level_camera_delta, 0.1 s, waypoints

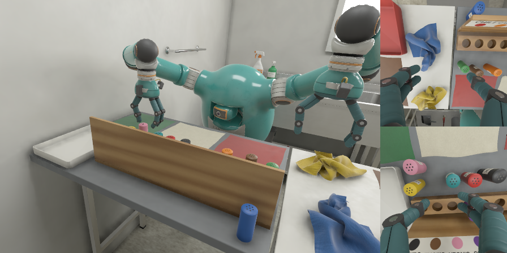R -136 288 725, -1 100 1, 88 1 -48, 54, tips 0 -36 145, 12 35 147, -12 35 146. L 326 199 476, -1 100 -1, -88 0 48, 90, tips 0 54 146, 12 -53 147, -12 -53 147. Base. Camera 425, 2 38 92, 100 -5 0

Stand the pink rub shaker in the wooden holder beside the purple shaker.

R478509564500498499507t500496500i500503500m500503500 L500500500501500499501t500500500i500500500m500500500 B501500500
